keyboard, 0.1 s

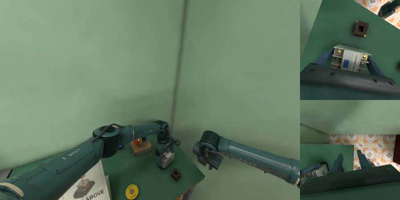R 270 528 336, 22 95 20, 66 1 -75, 44. L 96 601 413, 17 97 -20, -76 0 -65, 96. Base. Camera 1449, 0 47 88, 100 0 0

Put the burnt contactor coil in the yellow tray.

L> a2 r13 w3
